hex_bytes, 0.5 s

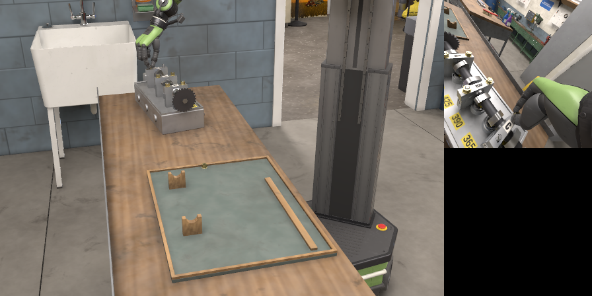R -270 544 1863, 0 100 -1, -72 -1 -70, 0, tips 15 37 124, 18 56 125, 7 45 70, -10 42 62. Base. Camera 1562, -1 43 90, 100 1 0

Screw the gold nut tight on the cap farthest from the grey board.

800800800800800800EAE7FB75C8277EA8A981D8008008008008008007FF8007FD
